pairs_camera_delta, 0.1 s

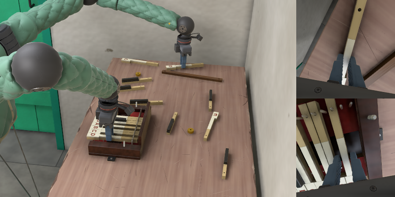R -142 137 1620, -1 85 53, -14 53 -84, 20. L 173 -168 2168, -1 85 53, 19 52 -83, 12. Base. Camera 1024, 1 -85 -53

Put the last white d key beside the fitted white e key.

R: position x=+0 y=+0 z=+0 rotation rx=+0.1 ry=+0.0 rz=+0.1 grip=+7 | L: position x=+0 y=-14 z=-8 grip=-5 | base forward=+0 left=+0 turn_left=+0.0
